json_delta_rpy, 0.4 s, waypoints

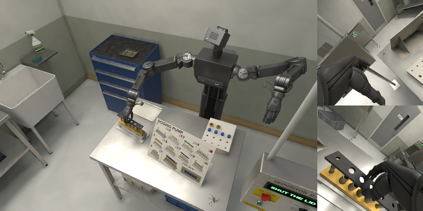R 620 -416 1048, 0 1 -100, 99 -11 0, 30, tips 13 18 104, 19 61 106, 6 61 105, -8 36 47, -18 35 43. L 392 412 1303, 0 0 -100, -100 0 0, 81, tips 13 10 103, 18 -89 104, 3 -90 105, -11 -90 102, -24 -88 86. Base. Camera 1322 306 2197, -58 -38 -72, -50 87 -5

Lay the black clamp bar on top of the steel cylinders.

{"right": {"position": {"x": -1.7, "y": -1.5, "z": 0.1}, "rotation": {"roll": 0.0, "pitch": 0.1, "yaw": 1.7}, "grip": 0.19, "thumb": {"thumb_x": 3.2, "thumb_y": 29.7, "thumb_z": -10.9}, "index": {"index_x": -1.6, "index_y": -16.3, "index_z": -4.2}, "middle": {"middle_x": -0.6, "middle_y": -15.0, "middle_z": -5.1}, "ring": {"ring_x": -0.1, "ring_y": 0.2, "ring_z": -0.3}, "little": {"little_x": 0.3, "little_y": 0.0, "little_z": 0.0}}, "left": {"position": {"x": -0.1, "y": -0.1, "z": 0.0}}, "base": {"forward": 0.0, "left": -0.1, "turn_left": 0.0}}
